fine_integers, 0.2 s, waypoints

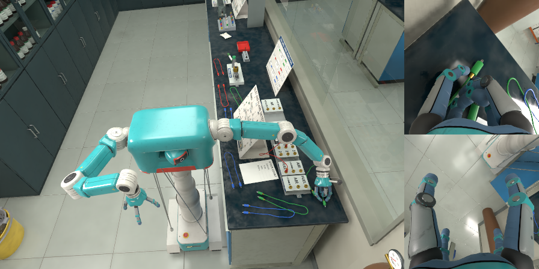R 401 -120 1186, 0 0 -100, 0 100 0, 126, tips 0 -73 123, 72 0 123, 0 72 123, -72 0 123. L 270 799 863, 71 -2 -70, 70 -1 71, 0, tips 0 -16 97, 13 0 125, 0 16 72, -13 0 122. Base. Camera 942 216 2226, -67 -4 -74, 4 100 -8
40059,-12007,118630,1,-31401,-2,12610,0,-7259,12320,7238,0,12328,0,7240,12327,-7239,0,12327,26956,79855,86323,17679,17339,7123,0,0,-1631,9694,1346,0,12547,0,1615,7190,-1303,0,12244,0,0,0

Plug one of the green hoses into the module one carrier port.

40136,-11985,118606,2,-31402,0,12610,0,-7253,12323,7235,0,12329,0,7235,12329,-7235,0,12329,27043,79835,86131,17702,17211,6997,0,0,-2332,8517,641,0,12347,0,1753,7880,-1362,0,12271,55,-3,2
